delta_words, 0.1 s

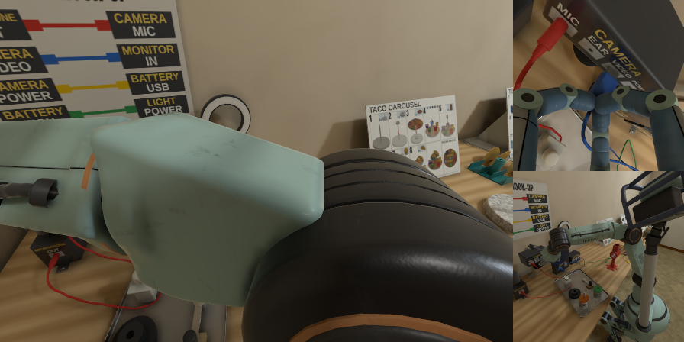R -308 293 321, -11 74 66, 86 -25 43, 1, tips 0 -11 132, 5 1 131, -6 6 133. Base. Camera 487, 0 56 83, 100 0 0

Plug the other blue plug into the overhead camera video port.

R left 1 down 1 away 5 tipaway 0 close 1t500510494i491497494m511491490 B500500500
